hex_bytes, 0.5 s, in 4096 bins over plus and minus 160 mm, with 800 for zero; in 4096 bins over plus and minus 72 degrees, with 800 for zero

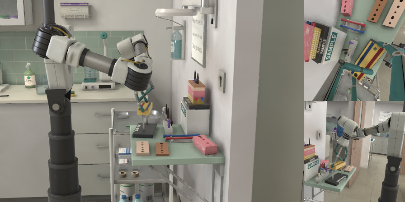R 5 460 1895, 43 90 -6, -89 43 10, 140, tips 0 53 154, 77 44 199, -76 42 199. Base. Camera 611, 0 23 97, 100 0 0

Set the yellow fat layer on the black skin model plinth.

7FC8C699D8008008004A1800800800800800800800800800800800800
